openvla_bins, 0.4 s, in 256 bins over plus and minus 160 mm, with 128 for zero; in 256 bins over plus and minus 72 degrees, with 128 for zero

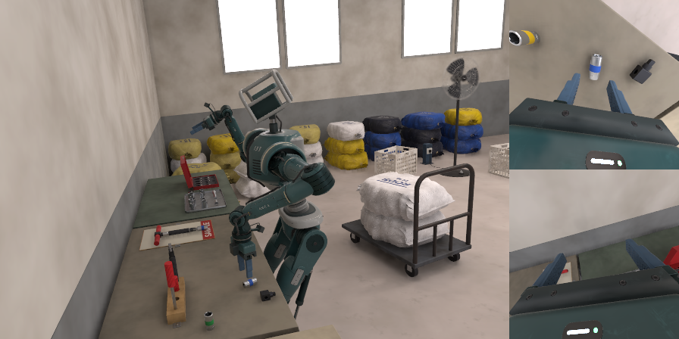R -337 -218 2060, -88 47 9, -7 -30 95, 110. L -32 360 1326, 8 96 26, 46 19 -87, 50. Base. Camera 747, -9 -96 -25

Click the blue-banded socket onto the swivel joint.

128 128 128 128 128 128 255 132 133 131 120 124 140 117 128 128 128
